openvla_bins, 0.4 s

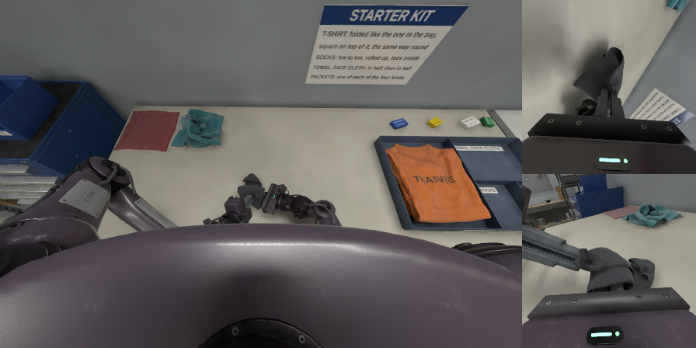R -40 77 709, -89 -20 42, 40 -79 47, 4. L -45 94 649, 34 -39 86, -16 -92 -36, 4. Base. Head 0 63. Camera 714, 0 -45 -89

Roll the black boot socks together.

128 128 128 128 128 128 5 128 136 132 135 131 126 14 128 128 128 128 128
